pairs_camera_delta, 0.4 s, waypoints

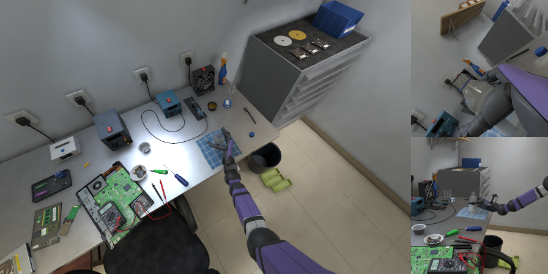R 59 -6 880, -73 -61 32, 68 -65 32, 93, tips 15 -10 122, 21 104 119, 4 105 123, -12 105 120, -29 102 98. Base. Camera 844, 0 -51 -86

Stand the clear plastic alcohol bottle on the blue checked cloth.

position x=+45 y=+31 z=-30 thumb thumb_x=+0 thumb_y=-1 thumb_z=+0 index index_x=+0 index_y=+0 index_z=+0 middle middle_x=+0 middle_y=+0 middle_z=+0 ring ring_x=+0 ring_y=+0 ring_z=-1 little little_x=+0 little_y=+0 little_z=+0 | base forward=+0 left=+0 turn_left=+0.0
